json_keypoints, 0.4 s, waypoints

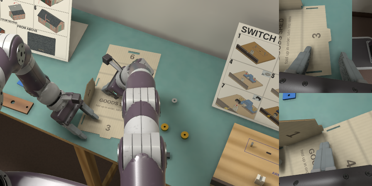R 584 112 880, 8 59 -81, 99 -14 -1, 0. L 433 122 882, -3 -63 -77, -98 18 -11, 65. Base. Camera -140 -263 2082, 52 18 -84, 30 -95 -3
{"right": {"points": [574.2, 41.1, 976.4, 573.6, 112.9, 879.8, 593.4, 110.1, 879.6]}, "left": {"points": [436.1, 198.0, 974.9, 391.0, 129.6, 877.4, 474.3, 114.6, 886.6]}, "base": [0.0, 0.0, 0.000]}

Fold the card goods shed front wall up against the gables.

{"right": {"points": [573.4, 41.3, 968.9, 572.6, 112.7, 871.9, 592.5, 109.8, 871.7]}, "left": {"points": [446.9, 197.7, 978.9, 402.8, 129.5, 881.0, 485.3, 114.5, 890.7]}}
